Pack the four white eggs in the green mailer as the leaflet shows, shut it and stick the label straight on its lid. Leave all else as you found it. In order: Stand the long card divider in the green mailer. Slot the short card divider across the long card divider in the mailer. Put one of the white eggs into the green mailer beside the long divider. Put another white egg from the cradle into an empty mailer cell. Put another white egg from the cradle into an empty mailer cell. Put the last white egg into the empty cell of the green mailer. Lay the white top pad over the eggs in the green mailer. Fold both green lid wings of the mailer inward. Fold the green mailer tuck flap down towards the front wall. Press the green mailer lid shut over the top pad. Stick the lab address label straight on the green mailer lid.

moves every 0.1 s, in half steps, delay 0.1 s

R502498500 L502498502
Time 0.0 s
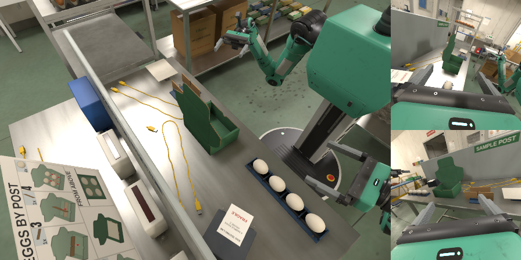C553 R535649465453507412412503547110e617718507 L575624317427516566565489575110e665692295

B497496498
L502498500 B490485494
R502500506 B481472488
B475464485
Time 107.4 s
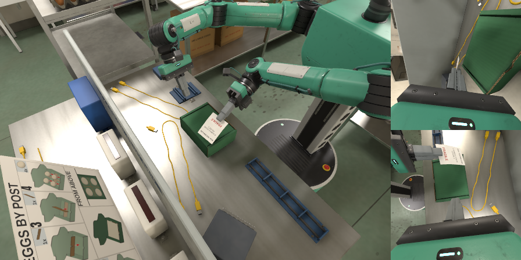C553 R491644395532587461421502439000e521619494 L517648372434544438533590529000e605585336

L489508559508516492500
L496504532504508496500
hold
hold
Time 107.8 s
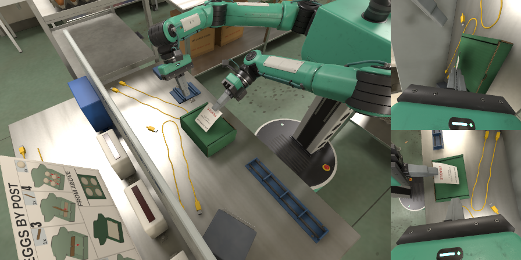C553 R491644395532587461421502439000e521618494 L515650383431550447540587530000e602587340

hold
hold
hold
L504498496
hold
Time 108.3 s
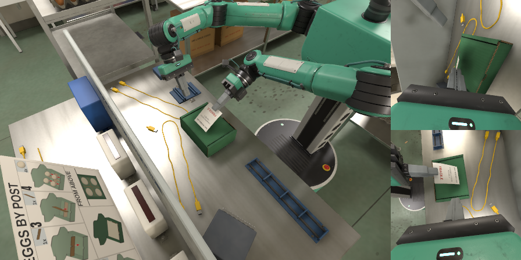C553 R491644395532586461421502439000e521618494 L515650383431550447540587530000e602587340

hold
hold
L502504498500502500500
L500510496
R506500496 L498520494500504500500
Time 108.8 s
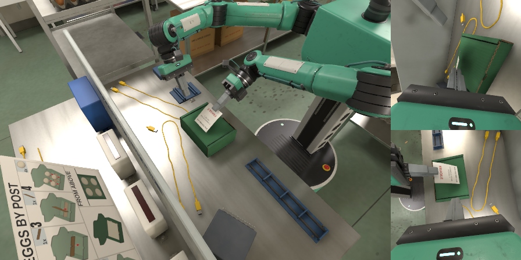C553 R491644395532586461421502439000e521619494 L515650383431550447540587530000e602588340

R511502489500498500500 L496526496
R519510473500492500500 L500528498
R528518457500488500500 L506524500500502500500
R537524446500486502500 L508522502
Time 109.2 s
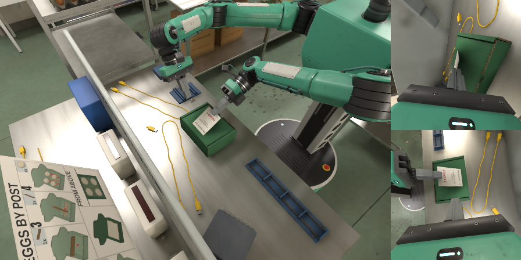C553 R493645393533586462422502437000e521619492 L514655382430550449540587529000e601591339

R541526440500486502500 L508518502
R541528438500484502500 L508512504
R539530442500484500500 L506506502
R533532452500488500500
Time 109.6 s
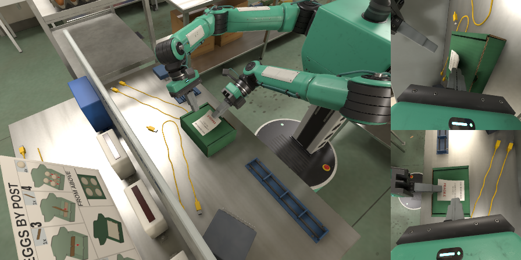C553 R500651381536587466429501429000e521621482 L515660382430550449541587529000e600593339

R524532467500492500500e506512466
R513534485e503512482
R506532494
R502526500
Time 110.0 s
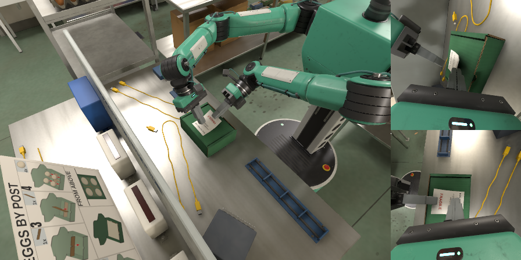C553 R505659373539587468435501424000e522624475 L515660382430550449541587529000e600593339

R502514500
hold
R504500500
hold
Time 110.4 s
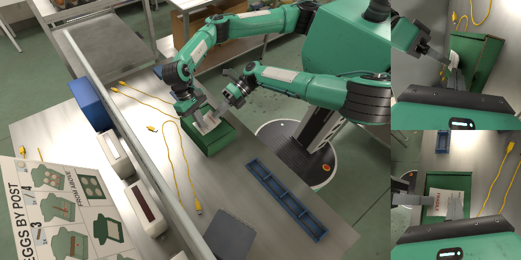C553 R505663373539587468435501424000e522626475 L515660383430550449541587529000e600593339

hold
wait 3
R504496498
hold
hold
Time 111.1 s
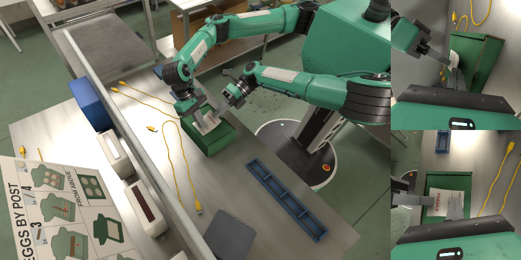C553 R505663373539587468434501424000e522626475 L515660383430550449541587529000e600593339

hold
R504504500
R504512500
R502514500
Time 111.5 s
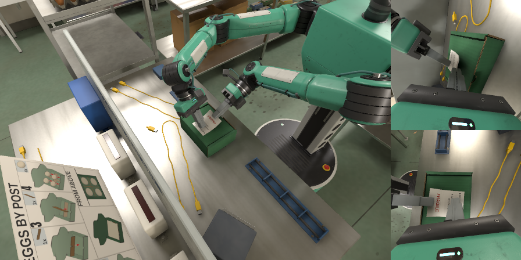C553 R506663373539587468435501424000e522626475 L515660383430550449541587529000e600593339

R502510500
hold
hold
R502506500
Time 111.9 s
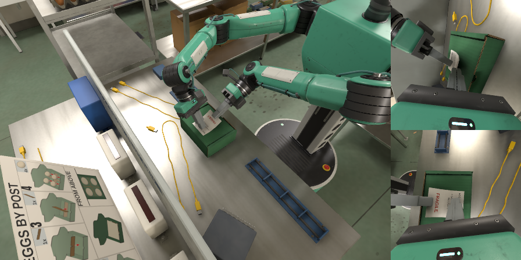C553 R506664373539586468435501424000e522627475 L515660383430550449541587529000e600593339

R502504500
hold
R502504500500500502500
hold
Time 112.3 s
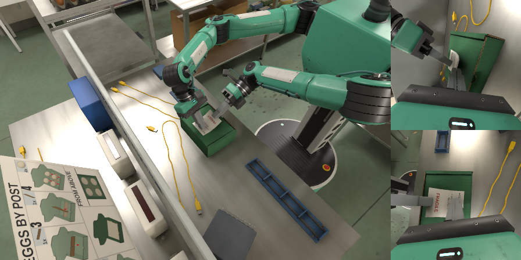C553 R506664373539586468435501424000e522627475 L515660383430550449541587529000e600593339

hold
L504498500502500500513
hold
hold
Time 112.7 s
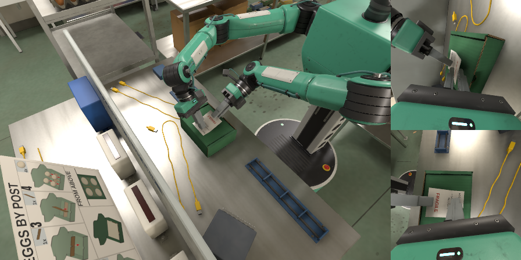C553 R506664373538586467435500424000e522627476 L515660383430550449541586529013e600593339

hold
hold
L506498502
L512498509
L521496515
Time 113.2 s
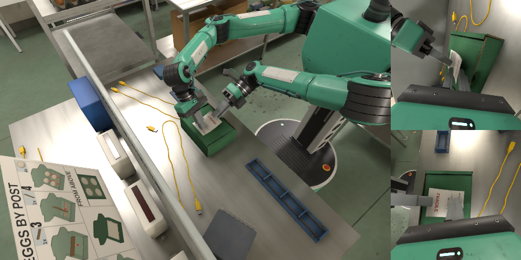C553 R506664373538586467435500424000e522627476 L516660383430550450541586530013e600593339

L531496522e497492510
L541498528
L546506531500500500497
L545522524502498498500
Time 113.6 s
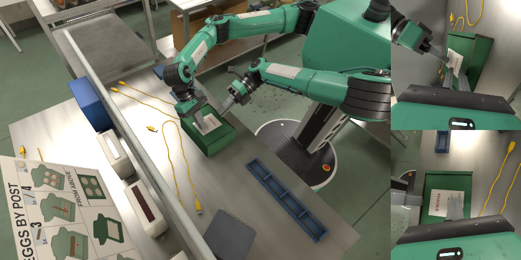C553 R506664373538586467435500424000e522627476 L521660387430550450541586530013e600591341

L537538514502498496497
L522550499502498496500
L507552488504498496497
L493542482504498496500
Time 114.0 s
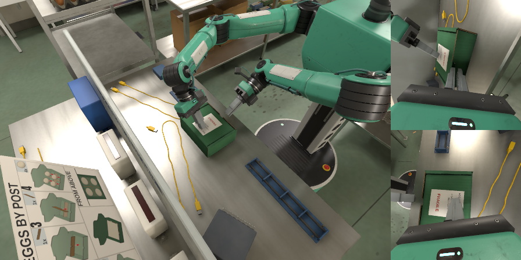C553 R506664373538586467435500424000e522627475 L529667391431552450542585531006e598595342

L485524481
L487512487
L492502492
hold
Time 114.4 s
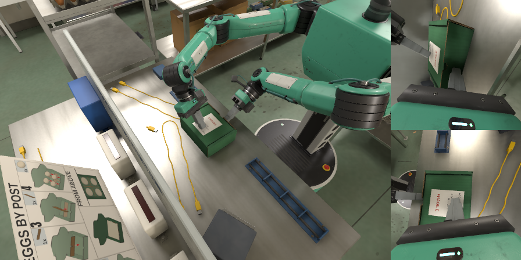C553 R506664373538586467435500424000e522627475 L526673387433554450543584533000e597599340

L498498496
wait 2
R504504502
R508504504
R514506509
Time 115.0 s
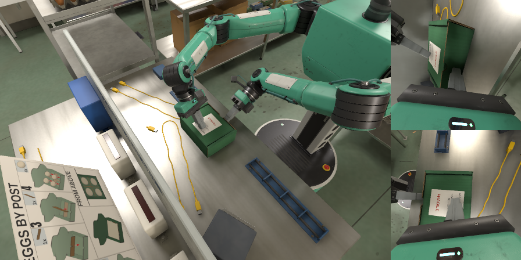C553 R506664373538587467435500424000e522627476 L526673387432554450543584533000e597599340

R521506513
R527506517
R529506520
R531504520
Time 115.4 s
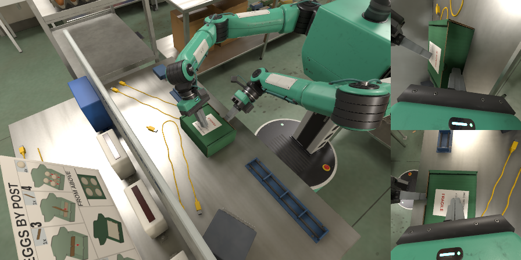C553 R508664375537587467434500425000e522627480 L526673387432554450543584533000e597599340

R531504520
R529504518
R527504517
R529504518
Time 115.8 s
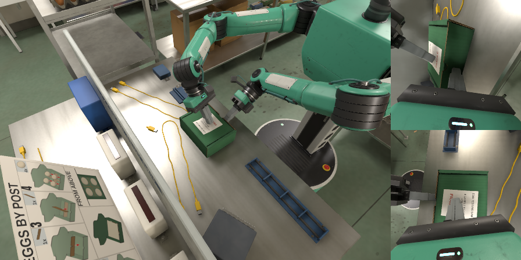C553 R513664379537587467434500425000e521628485 L526673387433554450543584533000e597599340

R529504518
R525504515
R519504511
R514504507
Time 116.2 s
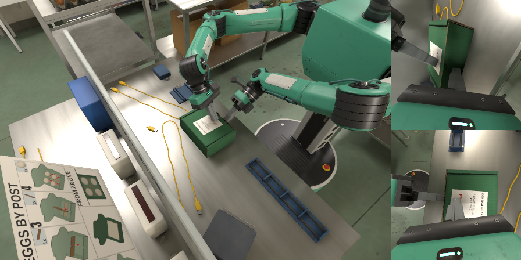C553 R518665383537587467434500425000e521629490 L526673387433554450543584533000e597599340

hold
hold
hold
R504494500 L506496502
R504484500 L512494507
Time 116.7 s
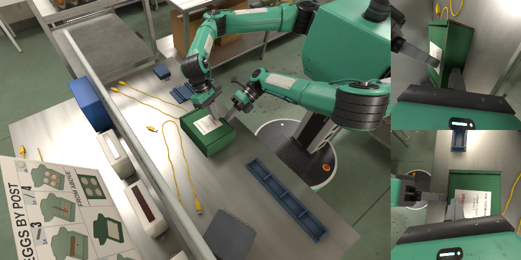C553 R519665384538587467434500425000e521629491 L526673387433554450543584533000e597599340

R504466500 L521488511
R502452504500504500540 L531480512500500500540
R493448520500514500540 L538470502500500500540
R484450539500526500540 L543464490500500500540e521468483
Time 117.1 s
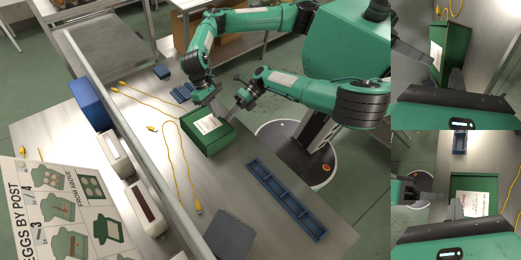C553 R519659384538587467434501425009e521626491 L529671389432554450543584533001e598598340

R475456561500540500520 L543458478500500500527
R468458576500550500500 L544452470
R463460584500554500500 L546450466
R463462584500554500500 L546452464
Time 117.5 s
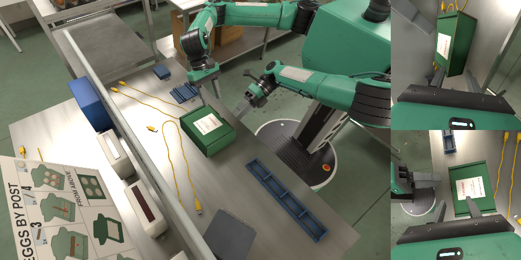C553 R514650396528587458416500445051e521622507 L538663385432554450543584533050e604590335

R466464580500554500500e521476585 L544456466
R468468574502548498500 L540458470
R477474557502536498500 L531468478
R484482537500524500500 L521478483
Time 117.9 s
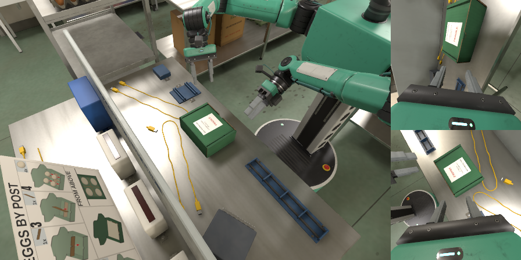C553 R506643413511586451402501480051e526618526 L547653378432554450543584533050e613584327

R493490516500512500500
L504496496
hold
hold
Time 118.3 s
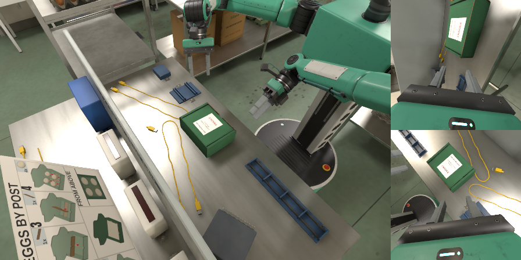C553 R504641418505586450400502492051e528617531 L549651376433554450544584533050e616582324

R504498500
hold
hold
hold
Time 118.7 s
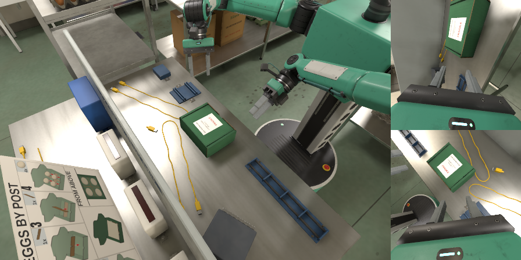C553 R504641418506587450400502492051e528617531 L549651376433554450543584533050e616582324

hold
hold
hold
hold
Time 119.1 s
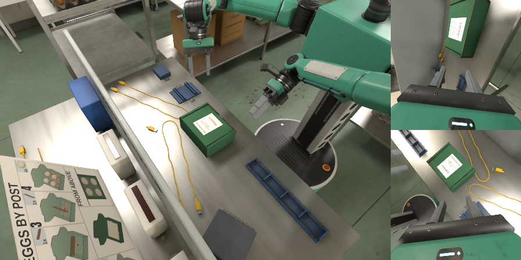C553 R504641418506587450400502492051e528617531 L549651376433554450543584533050e616582324

done
